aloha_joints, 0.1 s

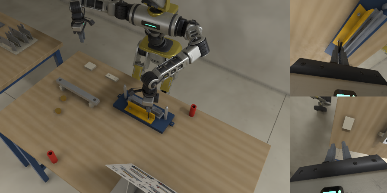R joints 106 88 -81 125 -75 110 -70, 299 -361 172, 0 0 -100, 94 34 0, 20. L joints 114 25 -125 66 120 -79 136, 560 204 115, 1 0 -100, -97 -26 -1, 4. Torso joints 361. Base. Camera 1251 502 1119, -58 -27 -77, -43 90 1
[1.996, 0.443, -2.176, 1.151, 2.091, -1.377, 2.375, 0.04, 1.858, 1.528, -1.421, 2.177, -1.301, 1.918, -1.217, 0.19, 0.361, 0.000, 0.000, 0.000]

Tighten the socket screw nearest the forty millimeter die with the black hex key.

[1.967, 0.453, -2.132, 1.146, 2.054, -1.396, 2.128, 0.00, 1.857, 1.527, -1.421, 2.177, -1.301, 1.918, -1.217, 0.19, 0.361, 0.000, 0.000, 0.000]
